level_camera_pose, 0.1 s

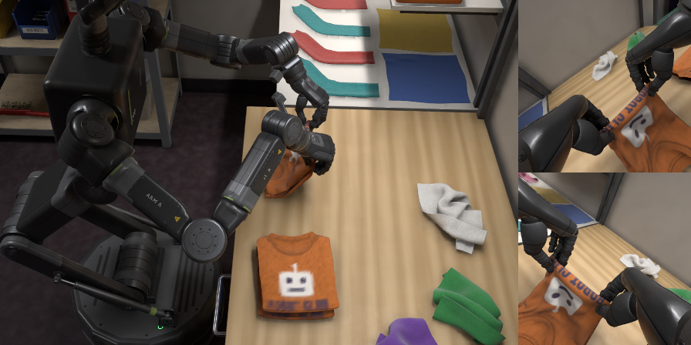R 135 1090 1046, -6 98 21, 97 1 22, 3, tips 15 34 125, 21 52 126, 4 52 127, -13 47 122, -28 49 109. L 132 1087 1170, -8 98 -21, -95 -1 31, 2, tips 17 -33 124, 22 -51 126, 3 -49 126, -13 -47 122, -27 -49 109. Base. Camera 2009, 0 74 68, 100 0 0
R534772511494598521597501522003t500500500i500500500m500500500r500500500l500500500 L533772543492598479405499531002t500500500i500500500m500500500r500500500l500500500 B500500500

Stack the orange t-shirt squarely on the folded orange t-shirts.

R531764512494598520598502521000t506547473i497472485m502482490r500499500 L532763542492598480405498532000t505454474i497528485m503515492
